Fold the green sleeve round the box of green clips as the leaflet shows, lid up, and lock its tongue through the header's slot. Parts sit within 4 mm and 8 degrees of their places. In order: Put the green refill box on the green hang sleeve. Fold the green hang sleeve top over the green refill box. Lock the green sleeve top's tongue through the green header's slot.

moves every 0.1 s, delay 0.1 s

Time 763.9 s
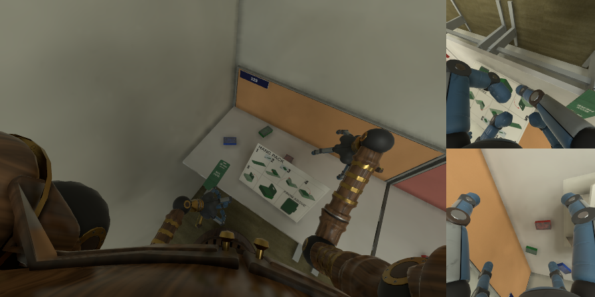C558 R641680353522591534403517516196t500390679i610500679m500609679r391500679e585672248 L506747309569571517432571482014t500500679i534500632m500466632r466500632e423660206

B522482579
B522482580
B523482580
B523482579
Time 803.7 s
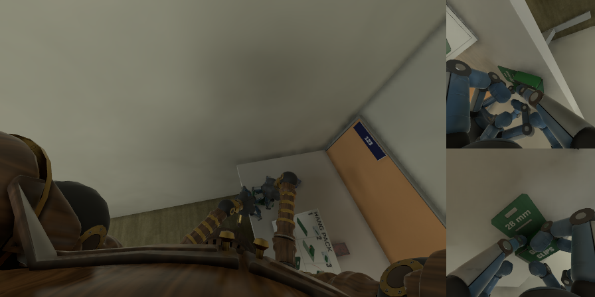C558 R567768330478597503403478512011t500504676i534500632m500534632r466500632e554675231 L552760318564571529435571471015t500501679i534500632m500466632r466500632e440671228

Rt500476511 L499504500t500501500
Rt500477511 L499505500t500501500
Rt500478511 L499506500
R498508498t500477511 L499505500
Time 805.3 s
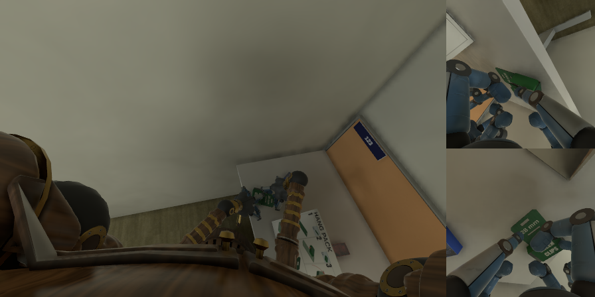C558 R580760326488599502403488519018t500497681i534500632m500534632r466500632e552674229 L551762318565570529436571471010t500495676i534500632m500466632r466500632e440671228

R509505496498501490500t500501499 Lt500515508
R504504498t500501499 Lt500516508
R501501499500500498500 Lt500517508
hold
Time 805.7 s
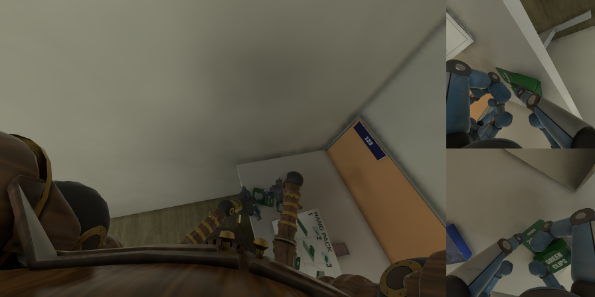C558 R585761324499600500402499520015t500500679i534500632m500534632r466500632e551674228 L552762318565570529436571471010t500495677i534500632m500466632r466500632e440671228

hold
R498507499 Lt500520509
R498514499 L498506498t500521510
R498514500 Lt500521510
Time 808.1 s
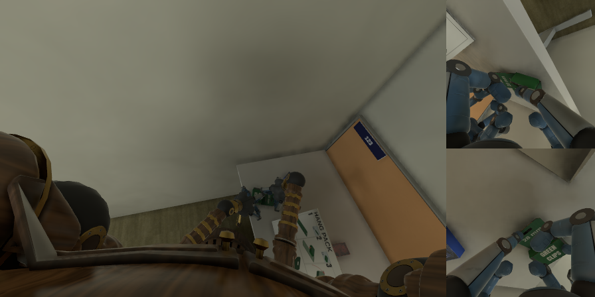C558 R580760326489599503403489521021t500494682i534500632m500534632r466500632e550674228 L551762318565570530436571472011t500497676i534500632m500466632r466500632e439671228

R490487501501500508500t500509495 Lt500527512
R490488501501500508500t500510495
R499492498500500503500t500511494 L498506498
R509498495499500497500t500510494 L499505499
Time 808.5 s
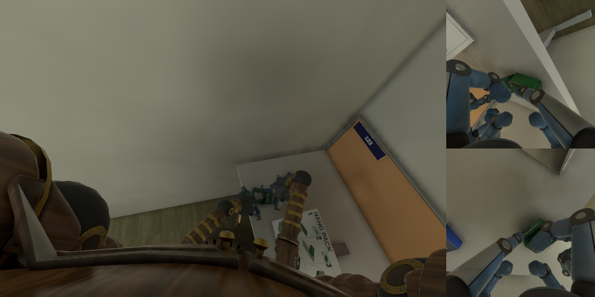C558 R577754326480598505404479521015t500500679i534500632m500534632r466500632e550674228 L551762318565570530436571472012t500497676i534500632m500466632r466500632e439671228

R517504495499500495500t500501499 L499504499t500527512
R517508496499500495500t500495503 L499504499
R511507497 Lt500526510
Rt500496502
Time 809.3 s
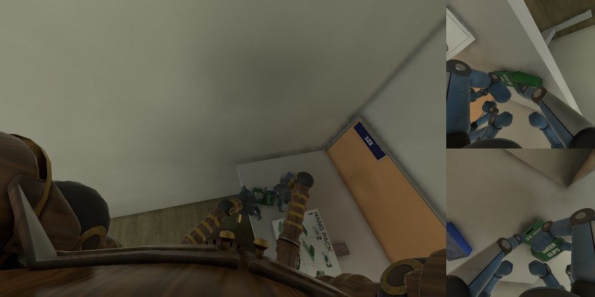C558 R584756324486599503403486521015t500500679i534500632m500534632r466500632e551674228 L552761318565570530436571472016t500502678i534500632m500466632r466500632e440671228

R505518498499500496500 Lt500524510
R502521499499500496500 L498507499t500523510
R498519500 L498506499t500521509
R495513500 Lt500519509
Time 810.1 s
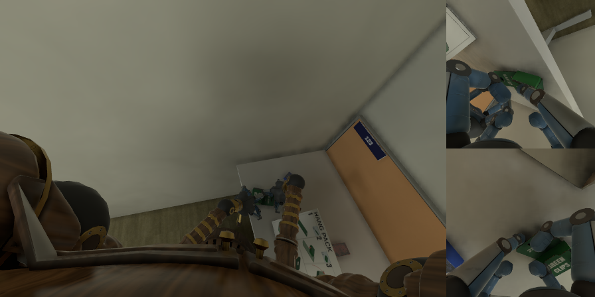C558 R583767325491600502403491521015t500500679i534500632m500534632r466500632e552674229 L552760318565570529436571471016t500502679i534500632m500466632r466500632e440671228

R491490502501500504500 L499503499t500510505
R492486501502500506500 Lt500510505
R493483501502500508500
R492482501502500509500e497499502 Lt500513505
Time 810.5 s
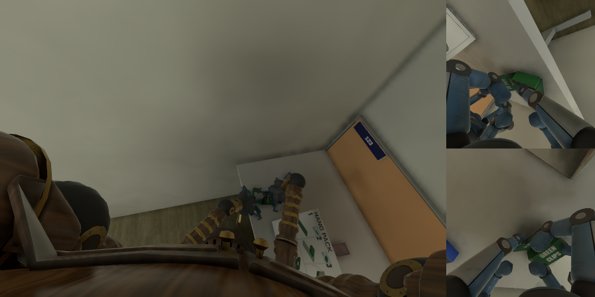C558 R578762326485599503404484521015t500500679i534500632m500534632r466500632e552674228 L552761318565571529436571471015t500501679i534500632m500466632r466500632e440671228

R490483502502500509500 Lt500511505
R487486503502500508500
R486489503501499508500t500501500 Lt500509504
R486493502501499508500
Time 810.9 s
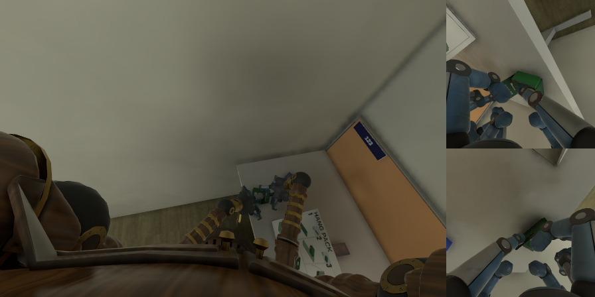C558 R572756327472596506406472520016t500499679i534500632m500534632r466500632e551674228 L552761318565571529436571471015t500501680i534500632m500466632r466500632e440671228

R488495502502500507500 Lt500511505
R490497501501500505500 Lt500509505
R493499501501500504500
R495500501 Lt500510504
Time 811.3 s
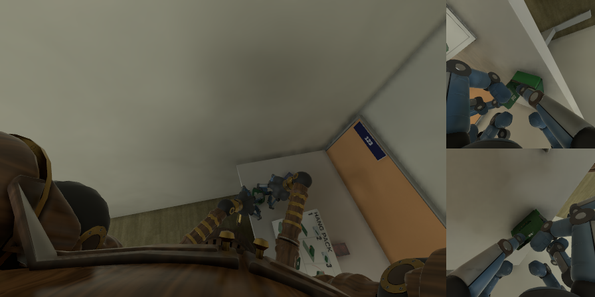C558 R567754328464593508409463519015t500500679i534500632m500534632r466500632e551674229 L552761318565571529436571471015t500501679i534500632m500466632r466500632e440671228

R496500500500500502500 Lt500511505
Lt500510504
Lt500509504
hold
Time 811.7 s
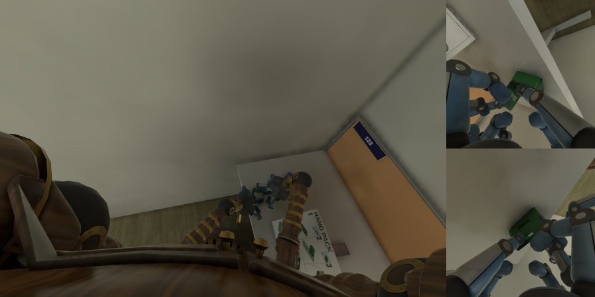C558 R566754329462592508410461519015t500500679i534500632m500534632r466500632e551674229 L551761318564571529436571471015t500501679i534500632m500466632r466500632e440671228

hold
R507493500 L498491499t500508505
R515486502t500500499 L494479500
R519476507 L485469504t500502501e495495483
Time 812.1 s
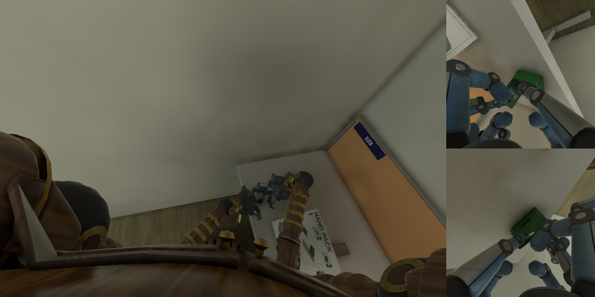C558 R569752329462592508410461519015t500500679i534500632m500534632r466500632e552674229 L551758318564571529435571471022t500508683i534500632m500466632r466500632e439671227

R518468510 L476465506t500493497
R515467512 L474468505t500492496
R511472511 L477473505
R508479508 L483480504
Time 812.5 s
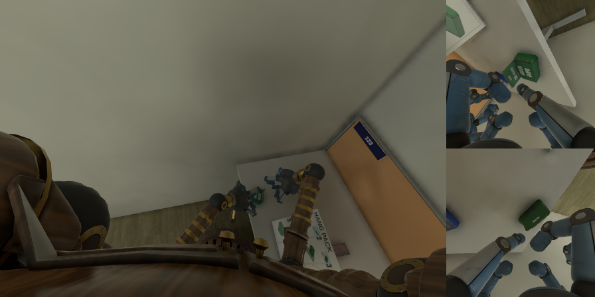C558 R576739334462592508410461519015t500500678i534500632m500534632r466500632e557675233 L541744320564571529435570471016t500501680i534500632m500466632r466500632e436668219

R505486505 L488486503
R503493503 L494493501
hold
hold
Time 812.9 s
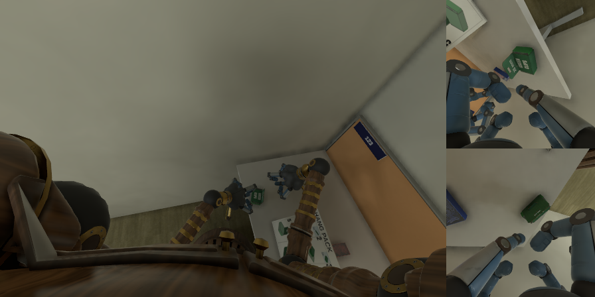C558 R578734336462592508410461519015t500500678i534500632m500534632r466500632e561675236 L537739321564571529435571471015t500500679i534500632m500466632r466500632e434667217

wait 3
L499499499
L498499499
hold
hold
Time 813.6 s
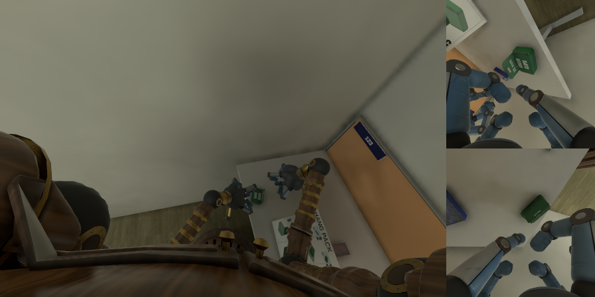C558 R578734336462592508410461519015t500500678i534500632m500534632r466500632e561675236 L537739321564571529435571471015t500500679i534500632m500466632r466500632e434667217

hold
hold
hold
hold
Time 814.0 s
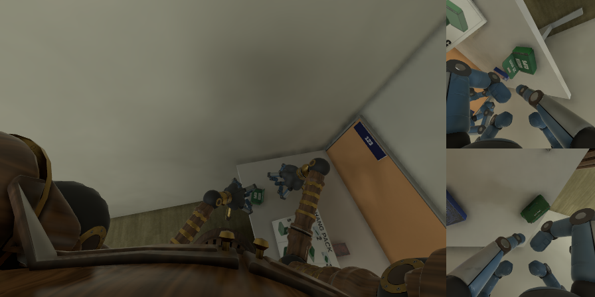C558 R578734336462592508410461519015t500500678i534500632m500534632r466500632e561675236 L537739321564571529435571471015t500500679i534500632m500466632r466500632e434667217

hold
hold
hold
hold
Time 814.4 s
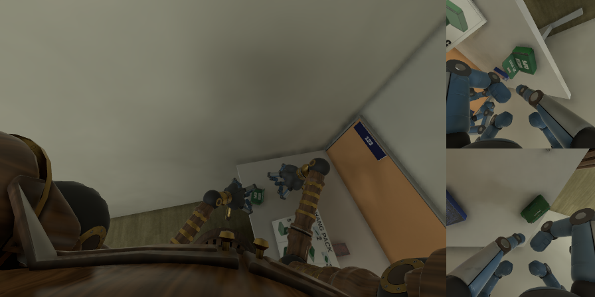C558 R578734336462592508410461519015t500500678i534500632m500534632r466500632e561675236 L537739321564571529435571471015t500500679i534500632m500466632r466500632e434667217

done
